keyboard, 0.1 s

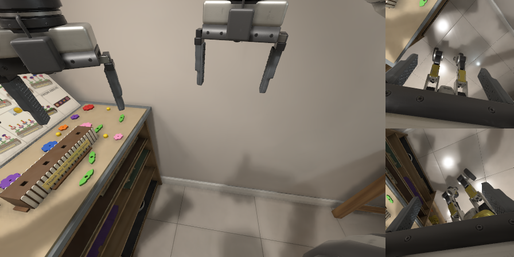R 74 123 285, 0 100 0, 96 0 -28, 110. L -191 147 225, 0 100 0, 93 0 36, 110. Base. Head -21 40. Camera 1291, 0 65 76, 100 0 0

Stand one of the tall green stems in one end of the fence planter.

B 5 0 0.0
